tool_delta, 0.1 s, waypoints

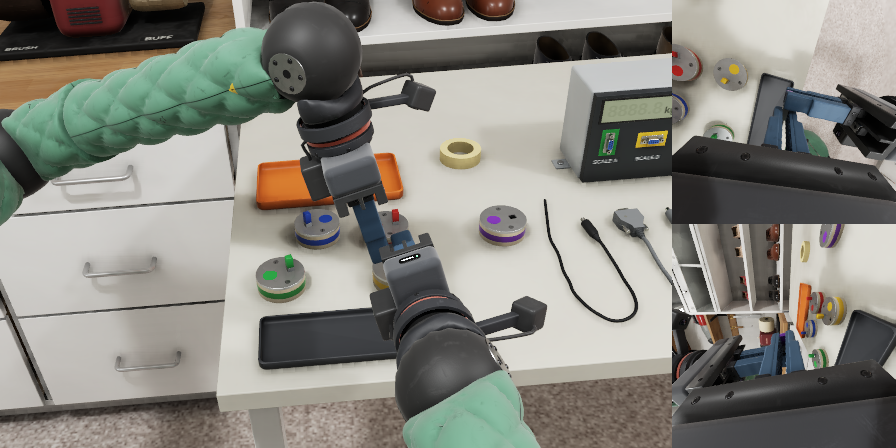R 45 454 574, -10 13 99, 25 96 -10, 7. L 18 453 579, 25 96 -10, 10 -13 -99, 7. Camera 585, -3 59 81, 100 5 0

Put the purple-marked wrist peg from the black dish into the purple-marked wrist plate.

R500500500500499501493 L500500500500500499510
